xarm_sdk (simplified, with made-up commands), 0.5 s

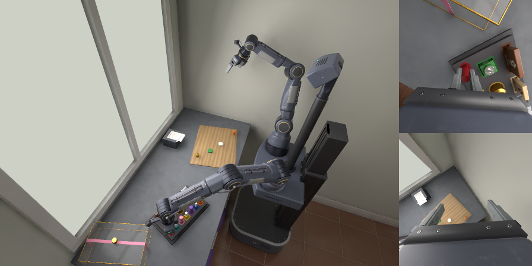R 464 -320 511, 41 -23 -88, -49 -87 0, 105. L 500 615 71, 0 0 -100, 59 -81 0, 18. Base. Camera 210 963 1169, 26 -67 -70, -93 -36 0
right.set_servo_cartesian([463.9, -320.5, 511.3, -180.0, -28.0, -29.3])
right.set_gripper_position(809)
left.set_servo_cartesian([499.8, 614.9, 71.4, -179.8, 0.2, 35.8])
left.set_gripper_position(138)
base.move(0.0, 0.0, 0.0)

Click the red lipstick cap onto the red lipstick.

right.set_servo_cartesian([462.7, -320.8, 512.1, -179.9, -28.0, -29.4])
left.set_servo_cartesian([499.1, 614.5, 77.0, -179.9, 0.2, 35.8])
left.set_gripper_position(0)
base.move(0.0, -0.1, 0.0)
